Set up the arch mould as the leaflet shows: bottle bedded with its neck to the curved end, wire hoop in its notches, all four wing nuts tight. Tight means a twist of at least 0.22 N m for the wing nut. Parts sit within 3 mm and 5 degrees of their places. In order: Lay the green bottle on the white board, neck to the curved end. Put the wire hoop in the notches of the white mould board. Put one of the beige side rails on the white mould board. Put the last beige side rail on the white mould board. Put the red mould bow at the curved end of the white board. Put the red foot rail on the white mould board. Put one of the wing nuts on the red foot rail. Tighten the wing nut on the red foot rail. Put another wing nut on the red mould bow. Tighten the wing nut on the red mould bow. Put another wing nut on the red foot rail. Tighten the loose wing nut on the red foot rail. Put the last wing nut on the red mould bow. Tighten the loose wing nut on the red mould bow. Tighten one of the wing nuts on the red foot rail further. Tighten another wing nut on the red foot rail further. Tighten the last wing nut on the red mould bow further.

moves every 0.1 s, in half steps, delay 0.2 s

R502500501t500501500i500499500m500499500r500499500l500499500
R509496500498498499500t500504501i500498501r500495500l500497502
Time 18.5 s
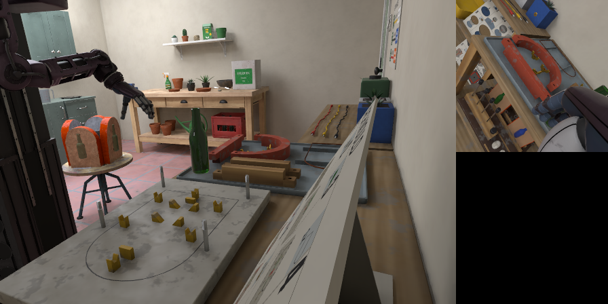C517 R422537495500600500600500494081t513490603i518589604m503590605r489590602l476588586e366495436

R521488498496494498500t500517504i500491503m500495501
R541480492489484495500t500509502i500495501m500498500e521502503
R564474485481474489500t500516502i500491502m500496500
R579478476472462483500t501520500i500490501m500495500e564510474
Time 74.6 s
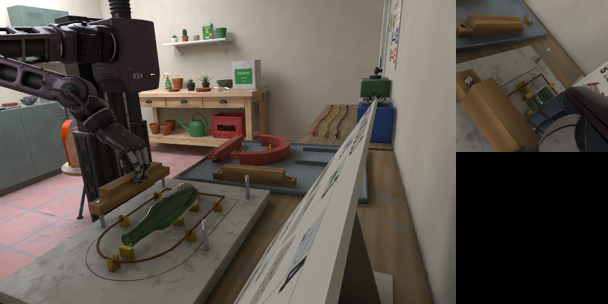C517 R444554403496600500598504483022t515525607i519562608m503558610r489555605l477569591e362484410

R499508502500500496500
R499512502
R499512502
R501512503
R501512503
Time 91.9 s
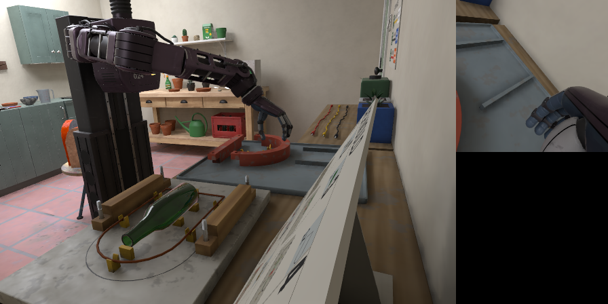C517 R530551458501600500598499482044t513511604i518568605m503568605r490568602l477569592e450491423

R551524617500500500500e557534602
R538530591500500500500e538546587
R526530564e520548568
R513526534e506538540
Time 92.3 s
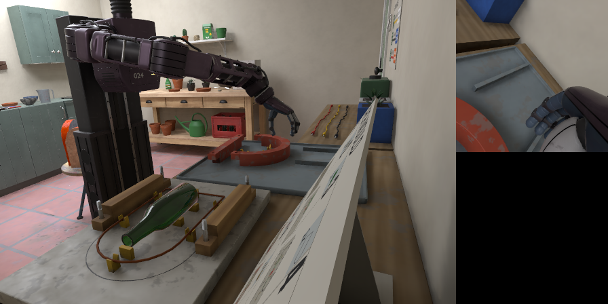C517 R541555482500600500598500482045t513511604i518568605m503568605r490568602l477569592e464495442

R504518515e500528520
R500510504
R499504502500500500500
hold
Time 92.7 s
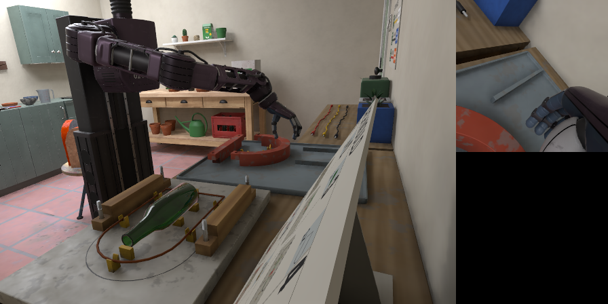C517 R543559488500600500598500482044t513511604i518568605m503568605r490568602l477569592e466502452

hold
hold
R498502499
R498508499e494512499
R499518497e492522503
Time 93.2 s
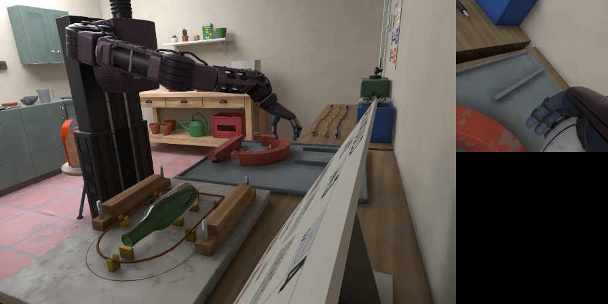C517 R543560488500600500598500482044t513511604i518568605m503568605r490568602l477569592e466503453

R498526499e490528507
R498528499e494524508
R499528502
R499522502
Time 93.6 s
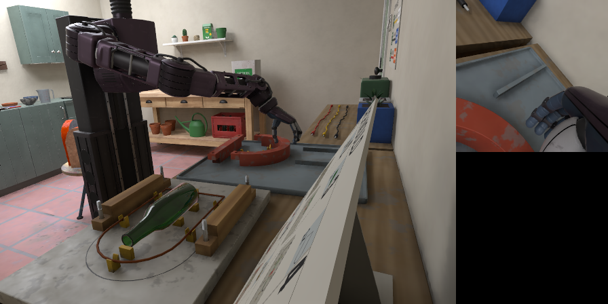C517 R543564488500600500598500482044t513511604i518568605m503568605r490568602l477569592e465507453

R499514502
R500506500
hold
hold
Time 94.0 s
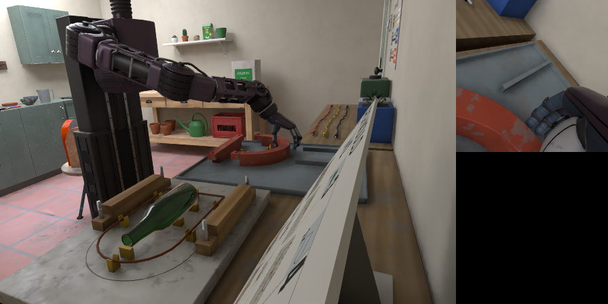C517 R543568488500600500598500482044t513511604i518568605m503568605r490568602l477569592e465510455

hold
Rt502513500i500490500m500491500r500489500
Rt501517501i501493501m499493502r498492502
Rt501517501i501493501m499493502r498492502
Rt501517499i501493501m500493502r499491500
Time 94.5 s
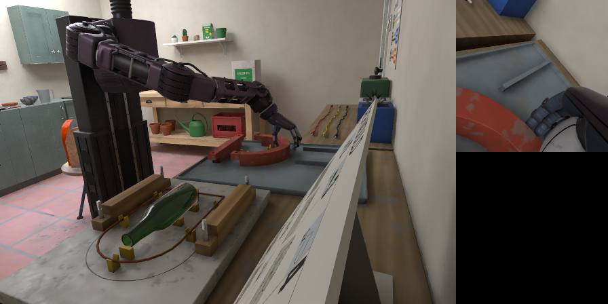C517 R543568488500600500598500482030t514519605i518561606m503562606r489561603l477569592e465510455

Rt502521496m501491500r501489499
Rt502526493m501491500r501489498
R499502502t501529490i500493500m501489498r501490498
Rt500529490r502489497
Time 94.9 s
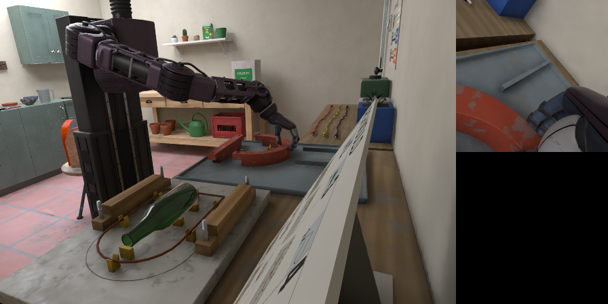C517 R543567488500600500598500482022t514525606i519561608m503559608r488554604l476569592e465510455

Rt498528490i499492500r502489497
Rt497528490i499491499
hold
hold
R499492502
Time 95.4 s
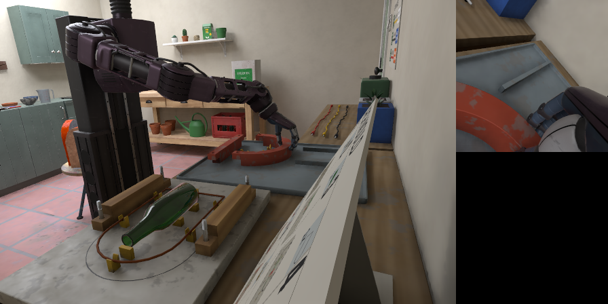C517 R543567488500600500598500482022t514526607i519562608m503559609r489553605l476569592e465510455

R497478501500502500500
R494456493500504500500
R486440483500506500500
R470438458500512500500
R454444436500520500500
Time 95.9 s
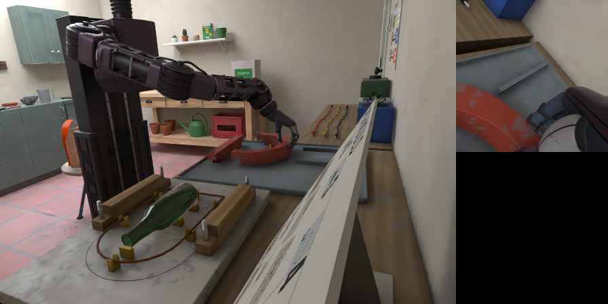C517 R543564487500600500598500481022t515526607i519562608m503559609r489552604l476569592e465508453

R440454410500528500500e460472412
R427462393502532501500e455448403
R421470382501536503500e450420401
R418478380501536503500e448402411
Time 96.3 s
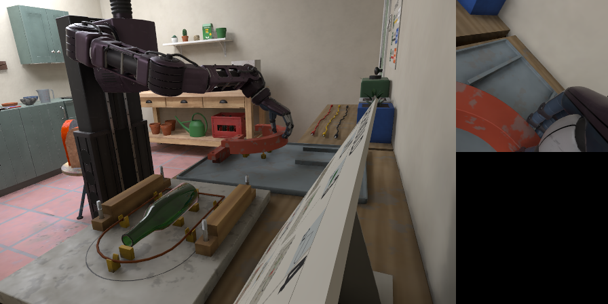C517 R536553476501600500595499470022t515526607i519562608m503559609r489552604l477569592e460504440

R419482378499538502500e441404421
R417484377501538503500e434416431
R419484378501538503500e427446439
R418482380501538503500
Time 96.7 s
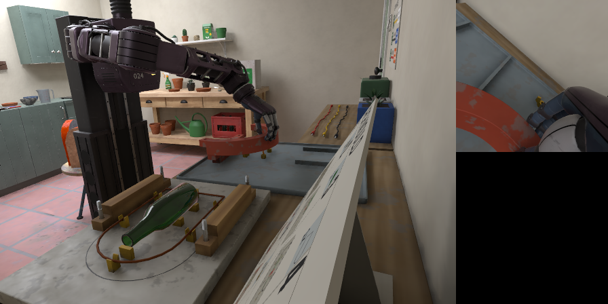C517 R521549453501600500586499448022t515526607i519562608m503559609r489552604l477569592e450488422

R419484378499538502500
R418486380499538502500
R419486378499538502500
R418486380499538502500
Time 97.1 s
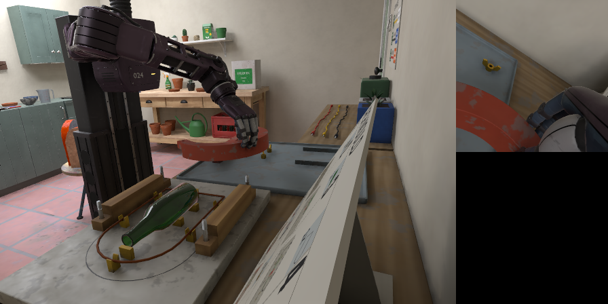C517 R506546429501600500570500429022t515526607i519562608m503559609r489552604l477569592e434481411

R420486381499538502500
R421488382500538500500
R420490381500538500500
R418490380500538500500
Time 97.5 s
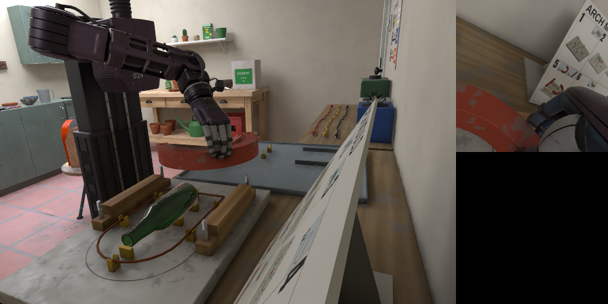C517 R490544405500600500550500413022t515526607i519562608m503559609r489552604l477569592e416481404

R418488380499538502500
R420488381499538502500
R421492384500536500500
R421494384500536500500
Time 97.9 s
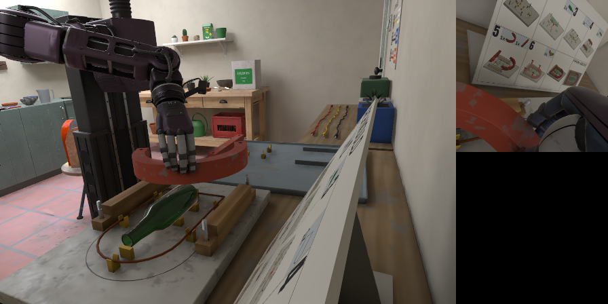C517 R475543382500600500527500404022t515526607i519562608m503559609r489552604l477569592e402481401

R419500383500536500500
R422502386500536500500
R432512402500532500500
R445522421499526502500e525484498
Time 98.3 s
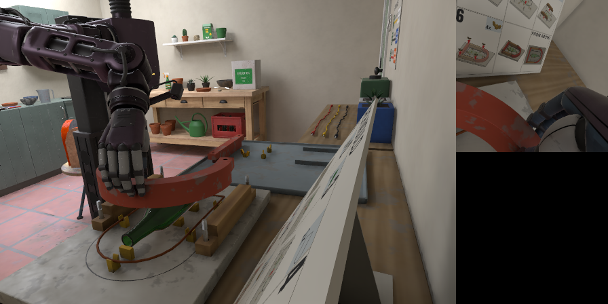C517 R460542358500600501502501400022t515526607i519562608m503559609r489552604l477569592e395482401

R466530448497518501500e533480499
R481530470
R492528492498504499500
R496520500
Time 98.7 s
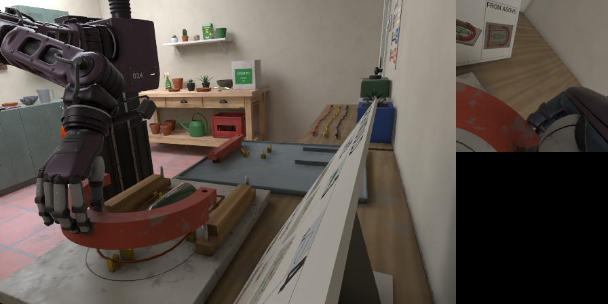C517 R449546341500600501484501401022t515526607i519562608m503559609r489552604l477569592e398481401

R499508502
hold
hold
hold
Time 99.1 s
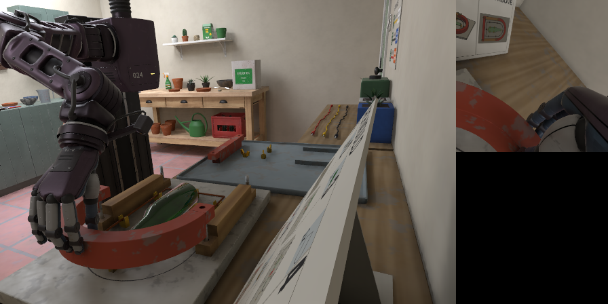C517 R447551339500600500482500402022t515526607i519562608m503559609r489552604l477569592e400483401

hold
hold
R500494504
hold
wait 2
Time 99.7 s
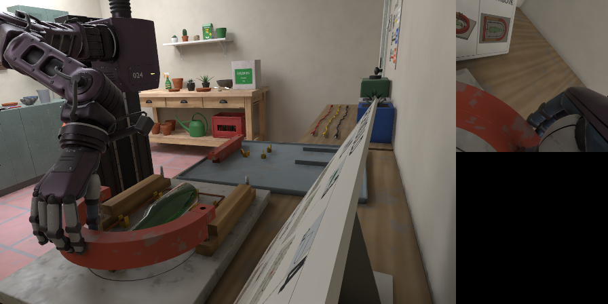C517 R448551340500600500483500402022t515526607i519562608m503559609r489552604l477569592e400483401

R498500504503498499500
R501502503505496498500
R501504503506494496500
R502502501506494496500
hold
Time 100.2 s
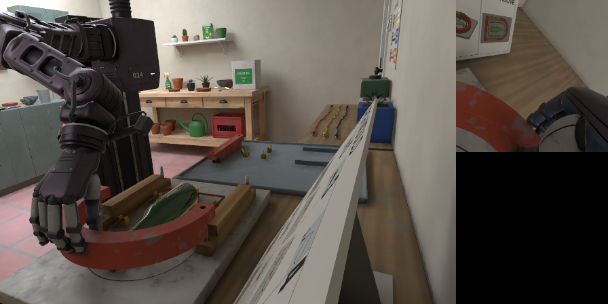C517 R448552340501600502484502401022t515526607i519562608m503559609r489552604l477569592e400483401

hold
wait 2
R499498502
R499500502
R501502503498500499500
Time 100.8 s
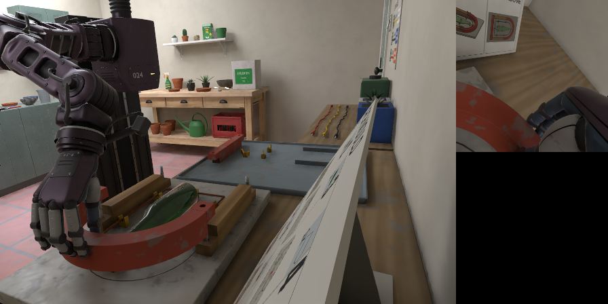C517 R448552339502600504486504401022t515526607i519562608m503559609r489552604l477569592e400483401

R502502505497500503500
R502502505496500505500
R500502504496500505500
R500504504497500503500
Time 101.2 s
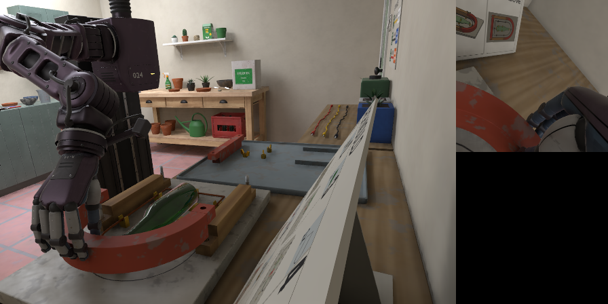C517 R448553339501600503486503401022t515526607i519562608m503559609r489552604l477569592e400484401

R500504504
R500506504499500502500
R499506502
R499508502
